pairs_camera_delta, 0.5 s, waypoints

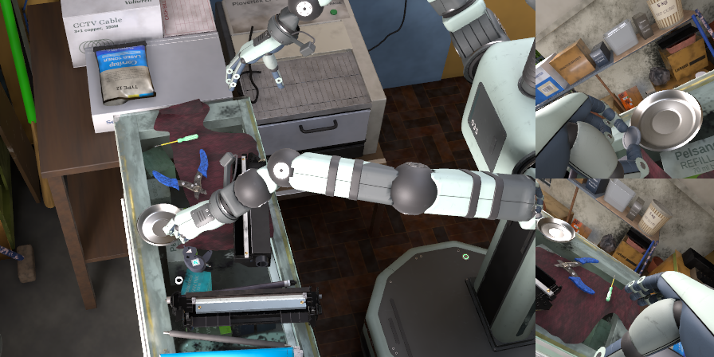R -24 -190 1808, -1 78 63, -100 3 -5, 81, tips 13 -11 103, 17 89 104, 3 89 106, -10 90 103. L -162 99 1726, -27 36 89, 87 -29 38, 10, tips 15 -23 90, 14 -55 92, 6 -37 54, -8 -35 49. Camera 1500, 2 -59 -80

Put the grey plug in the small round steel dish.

R: position x=+0 y=+0 z=+1 rotation rx=+0.1 ry=+0.0 rz=+0.0 thumb thumb_x=+0 thumb_y=+0 thumb_z=-1 index index_x=+0 index_y=+0 index_z=+1 middle middle_x=+0 middle_y=+1 middle_z=+0 ring ring_x=-1 ring_y=+1 ring_z=+0 | L: position x=-18 y=-4 z=+5 rotation rx=+10.6 ry=-12.9 rz=-8.9 grip=-10 thumb thumb_x=+0 thumb_y=-3 thumb_z=-2 index index_x=+0 index_y=+5 index_z=-2 middle middle_x=+0 middle_y=+0 middle_z=+0 ring ring_x=+0 ring_y=+0 ring_z=+0
